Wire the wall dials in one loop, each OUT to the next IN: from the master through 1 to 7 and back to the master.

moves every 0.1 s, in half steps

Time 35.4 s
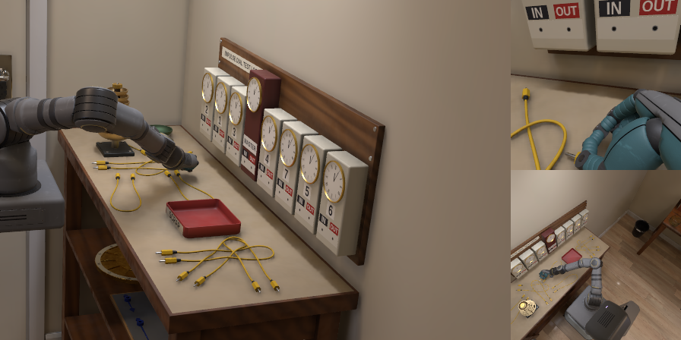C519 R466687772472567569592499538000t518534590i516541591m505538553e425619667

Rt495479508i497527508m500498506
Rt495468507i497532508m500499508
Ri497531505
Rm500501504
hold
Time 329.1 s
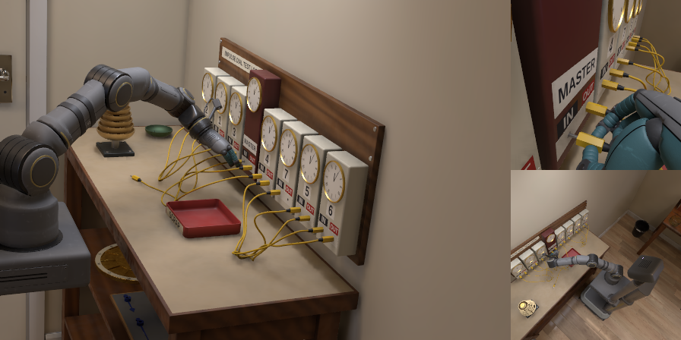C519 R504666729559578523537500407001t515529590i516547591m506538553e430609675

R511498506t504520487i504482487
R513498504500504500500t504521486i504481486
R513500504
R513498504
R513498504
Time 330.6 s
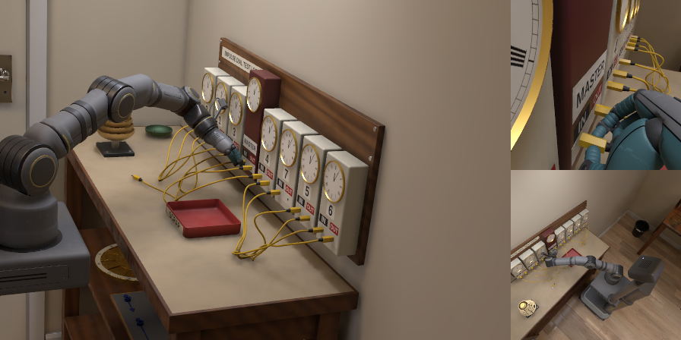C519 R507666731559578521533500406000t513530589i515548591m506538553e432616678

hold
R504498501t502511494i502488493
R498498498t501500500i500499500
Rt500499500i500501500
R498498498t500498500i499501500
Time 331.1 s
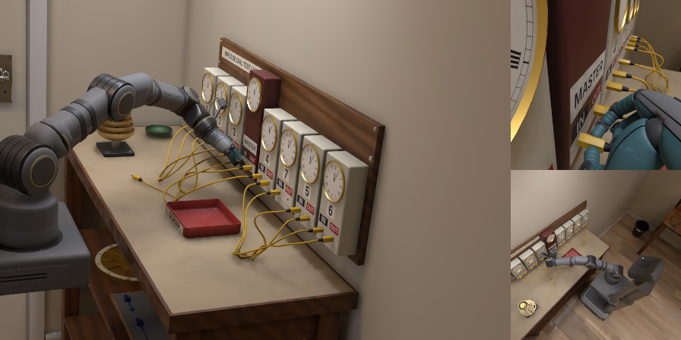C519 R507665731560577521534500406003t513529590i516549592m506538553e432614677

R500500498t500498499i499501499
Rt500497499i499502499
R500500498t500493500i499507499m500499504
Rt501495501i499507500m500498506
Rt501497501i499504500m500498506
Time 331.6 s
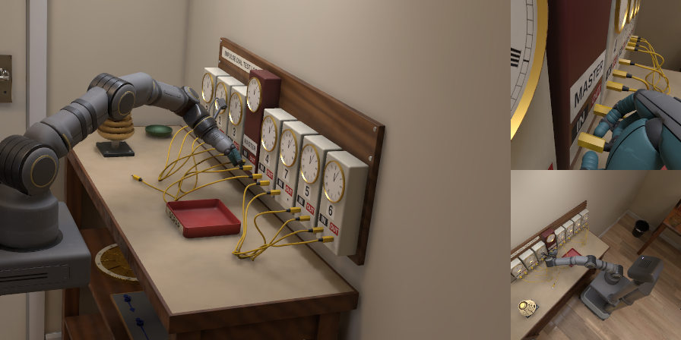C519 R507666731559578521534500406011t513523589i514555591m506537555e432614677

R498496498t501499501i500502500m500498505
R491480494m500499505
R477458490500494500500m500500504
R461438489504472503500m499502504
R450436495507446507500m500502501
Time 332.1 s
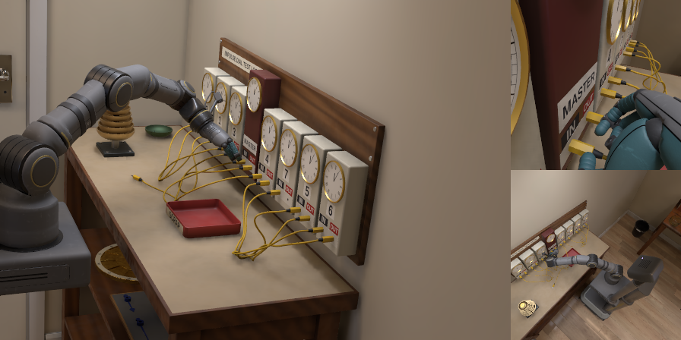C519 R503660730558578524538500408012t514522590i514557591m505536562e430607674

R454464520508426510500
R459498547506418511500e477436445
R445526555504416511500
R422532547503418509500
R400532535505418505500
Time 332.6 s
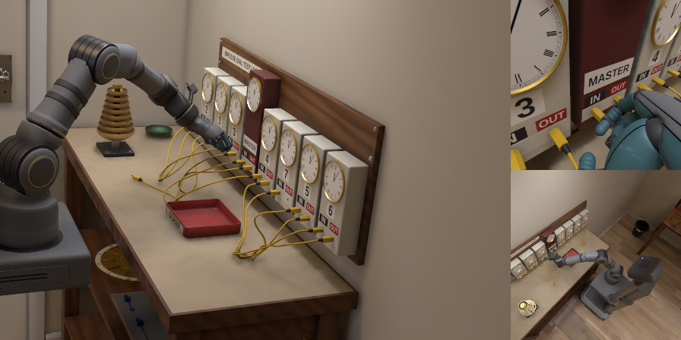C519 R493658738533579552579507439013t514522590i514557591m506537562e424590661

R395530532506416503500
R391532531506416501500
R395530530506418499500
R400526523509424497500
R408524516509430497500e508492477
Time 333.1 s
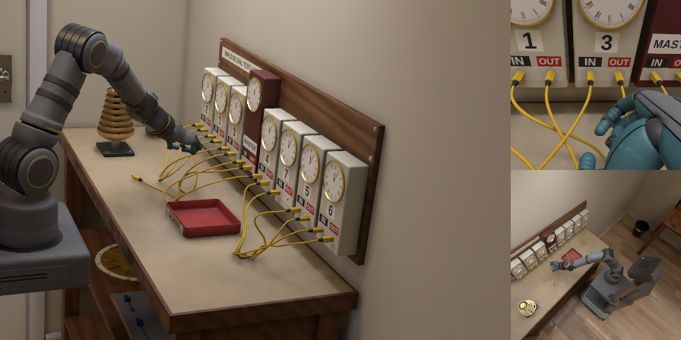C519 R469665746496577564600508496013t514522590i514557591m506537562e419584654

R409524506508434499500e543500463
R411522500510434500500
R407518495514430499500
R406520493520426500500
R408526493524424500500
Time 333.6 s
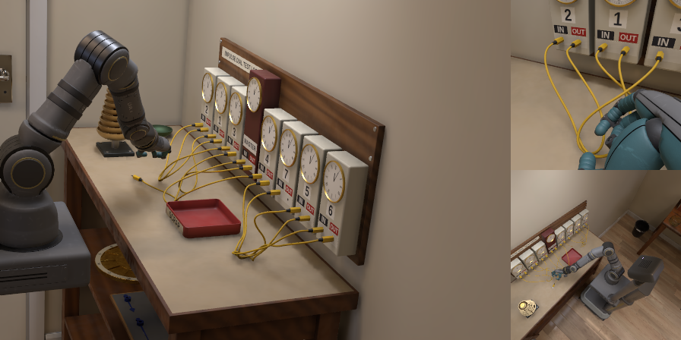C519 R445671746462573557586505550013t514522590i514557591m506537562e434588644

R436542495522442502500
R466558498516466501500
R490552500508486501500
hold
R502510500
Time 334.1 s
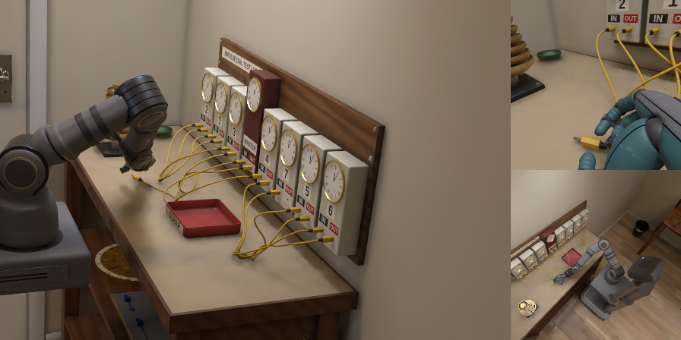C519 R436681745447567552570500572013t514522590i514557591m506537562e453605638

hold
hold
hold
hold
R508512524500504500500i500499500
R514528547500506500500
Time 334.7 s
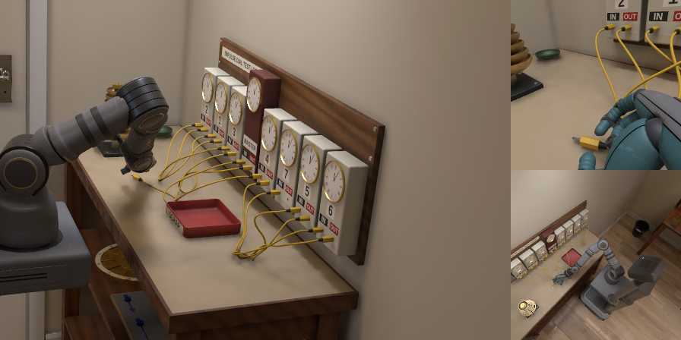C519 R436682747447567553571500571012t514522590i514557591m506537562e453606639

R515542553500506500500
R513546541500506500500
R508540522
R504532509t501503500i500498500
R502522502t501505500i501496501
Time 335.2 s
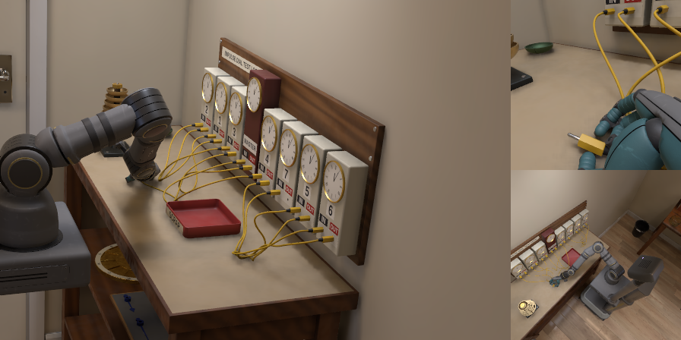C519 R438690754449567554573500569012t514522590i514556591m506537562e455614648

R500514498i500496501
R498510500i500495500
Rt499497500i500495500
R498508498t499497500i500495500
hold
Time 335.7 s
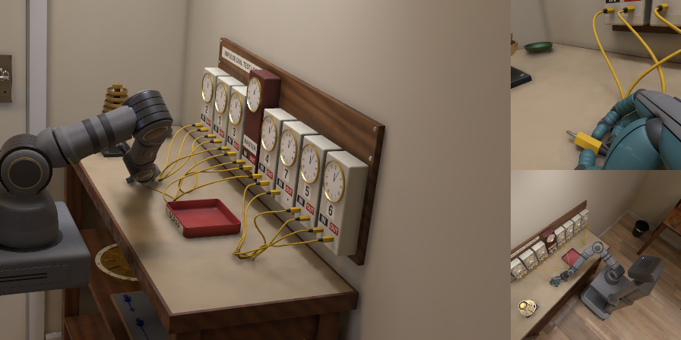C519 R439691755449567555573499568007t516524590i515550591m506537562e455615648

Ri500496500
Ri501496500
Ri501496500
Rt499500500i500501500
Rt500509497i501493496m500500499
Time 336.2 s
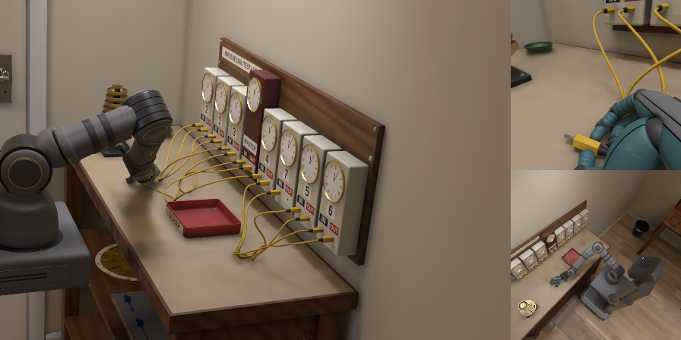C519 R439691754450567554573499568006t516524590i516547591m505537562e455615648

Rt501518492i503486490m500500497
Rt501523487i504481485
Ri504483487
Rt502523486i505481486m500500497
R498504500
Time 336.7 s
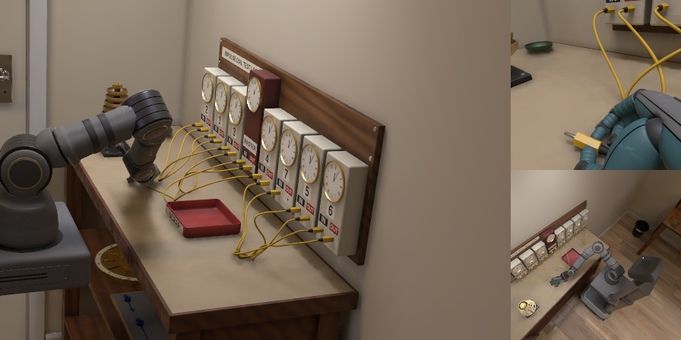C519 R439691754449567554573499569003t516527590i516546591m505539560e455614648

R498490498t502522486
R498472498500504500500m500500498
R501442494509520497500
R502416488517540495500t502518488i504483487m500500498
R504398476524562492500t501514492i503486491m500500498e451422491
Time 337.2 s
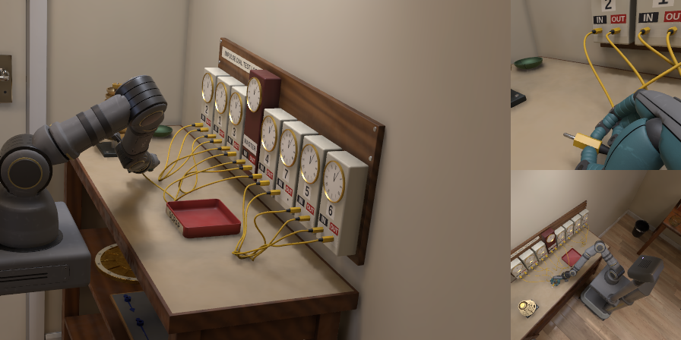C519 R439681754459564565582495557002t515528590i516546591m505539557e451607647

R509392463526576489500t501511494i502489493m500500498e440418497
R521400443523582486500t501513492i503487491m500500498
R532410426517584483500t502516491i503485490m500500498
R544428414511586486500t502518489i503483487m500500498
R550442405504586489500t503520488i504482486
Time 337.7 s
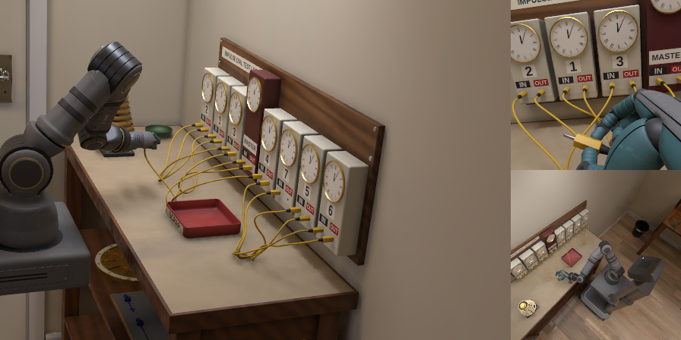C519 R446662741511555583598481500002t515527590i516546591m505539554e438591647

R557454400497586495500t504522486i505480484m500499499e464474499
R559458401492586501500e474480495
R564464402490588510500e485488493
R570468405489588518500e494492491
R577476410491586527500e506500487
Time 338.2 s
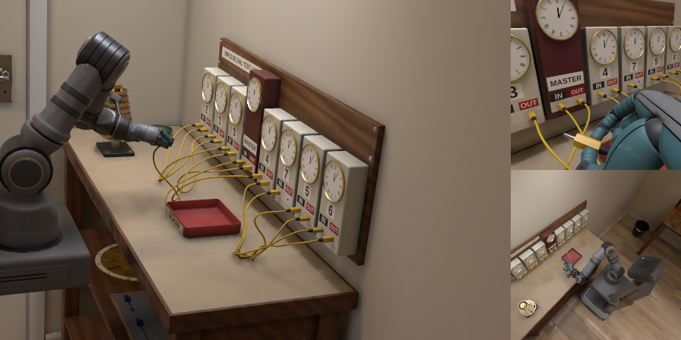C519 R461654720554561557580483442002t515527590i516545591m505538553e432587645

R584480416494586533500e517508487
R592486421501586539500e529516487
R597492422505580540500e535520484
R606498420505556529500t503519488i504483487m500500499
R611502414t502514492i503487491
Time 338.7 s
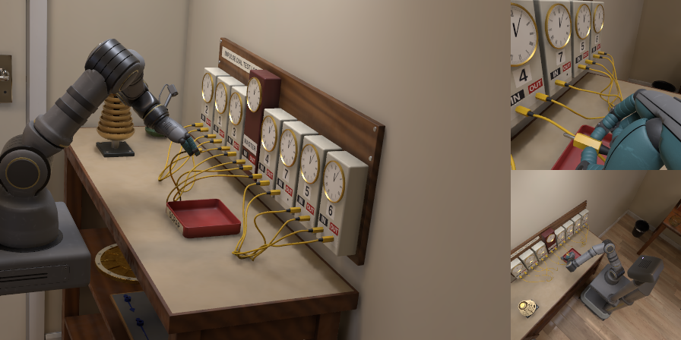C519 R482652701559576526540499408002t515527590i516546591m505538553e437589641

R609506406t502516491i503485490
R602510398t502512494i503489493
R593518391t502510495i502490494e494488432
R587522388e493492436
R585528387e497498440
